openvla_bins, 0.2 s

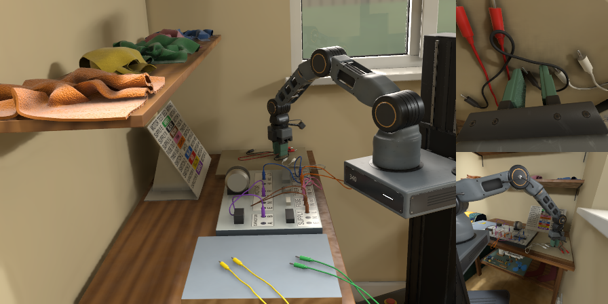R 213 -2 2023, 7 95 31, 53 23 -81, 24. Base. Camera 676, -6 -95 -31

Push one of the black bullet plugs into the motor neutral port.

127 126 127 142 134 106 74 128 128 128
